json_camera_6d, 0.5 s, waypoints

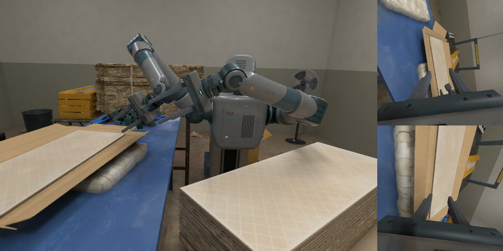R -293 -6 970, -78 46 43, -55 -83 -11, 50. L -101 -47 722, -91 39 13, -41 -90 -16, 58. Camera 465, 2 -96 -27
{"right": {"position": [-0.293, -0.006, 0.970], "rotation": [-0.306, 0.320, -0.897, -0.551, -0.827, -0.107], "gripper": 0.050}, "left": {"position": [-0.101, -0.047, 0.722], "rotation": [-0.059, 0.198, -0.978, -0.411, -0.898, -0.157], "gripper": 0.058}}

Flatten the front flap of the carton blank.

{"right": {"position": [-0.246, 0.076, 0.982], "rotation": [-0.364, 0.324, -0.873, -0.415, -0.896, -0.160], "gripper": 0.028}, "left": {"position": [-0.101, -0.047, 0.722], "rotation": [-0.056, 0.201, -0.978, -0.414, -0.896, -0.161], "gripper": 0.058}}
